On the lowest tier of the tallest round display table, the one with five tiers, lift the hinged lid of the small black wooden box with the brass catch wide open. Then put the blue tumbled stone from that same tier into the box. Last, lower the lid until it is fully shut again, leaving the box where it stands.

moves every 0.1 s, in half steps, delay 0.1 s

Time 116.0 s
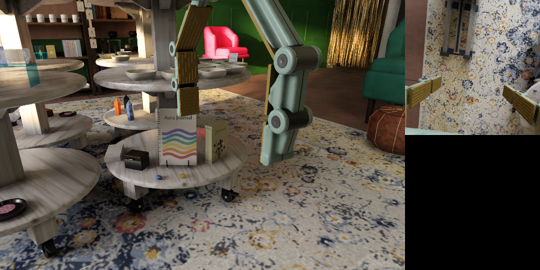C521 R505532331500600500450500587176e468340297

hold
B502500501
B508500502
B517500503
B525500505
B533500507
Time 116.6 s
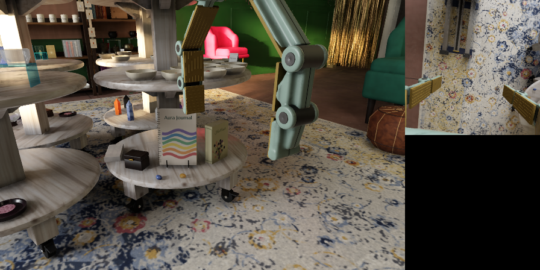C521 R510532336500600500450500586176e473340301

B540500509
B546500511
B552499512
B556498513
B560498513
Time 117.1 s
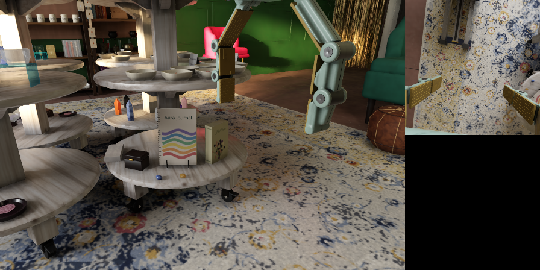C521 R526532355500600500446500584176e491340319

B563498514
B564497515
B565495515
B564494514
B563495514
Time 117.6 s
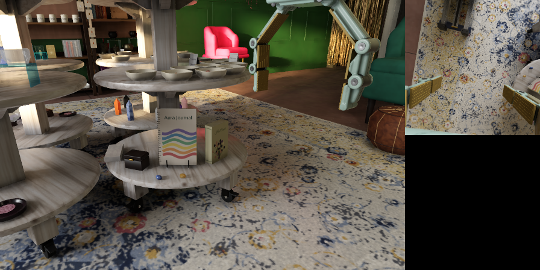C521 R548532381500600500441500581176e515340343

B560495514
B556493513
B551493512
B546494511
B540495509
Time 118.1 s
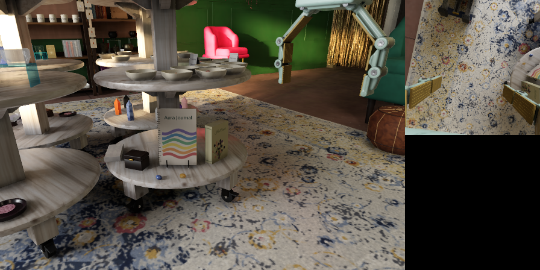C521 R566532404500600500437500578176e534341364

B533495507
B526495506
B519497504
B511499503
hold
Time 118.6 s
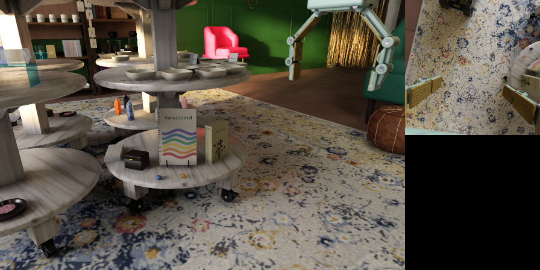C521 R574532413500600500436500577176e543341373

hold
hold
hold
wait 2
R500508500e500508500
R500522500e500522500
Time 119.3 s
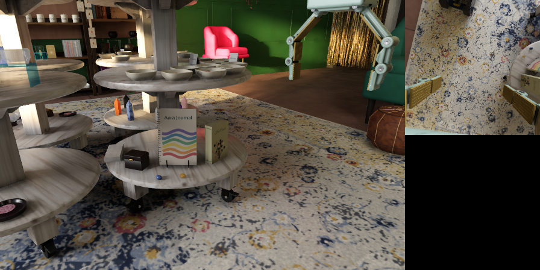C521 R574532413500600500436500577176e543341373

R499538499e500538500
R500548500e500548500
R500554500e501554501
R500548500e500546500
R500544500e500544500
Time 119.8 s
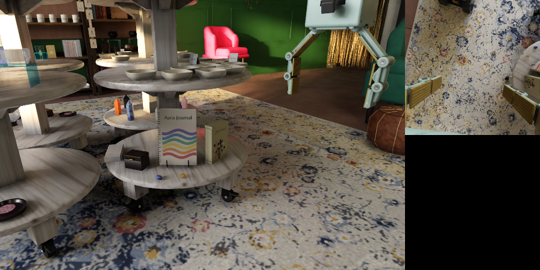C521 R573544413500600500436500577176e543354373

R500540500e500540500
R500530500e499528499
hold
hold
hold
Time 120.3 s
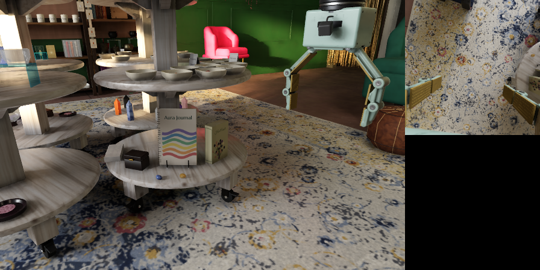C521 R574551413500600500436500577176e543360373

hold
hold
R500500500500466500500
R500502500500432500500
R500502500500422500500
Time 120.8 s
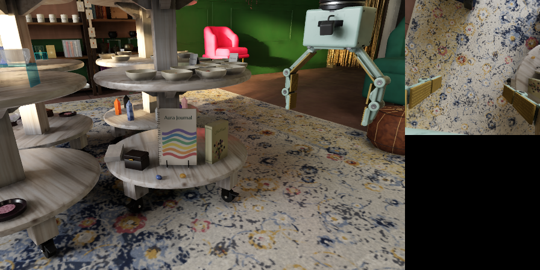C521 R574551413500600500423500564176e543360373

R500500500500422500500
R500500500500422500500
R500500500500422500500
R500500500500422500500
R500500500500422500500
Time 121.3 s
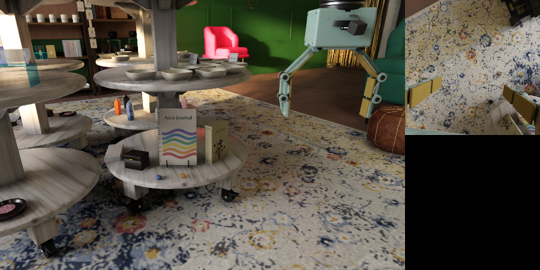C521 R574551413500600500400500492176e543360373

R500500500500422500500
R497502500500426500493
R486506499497450497500
R472514499493476495477
R456522499490480492500
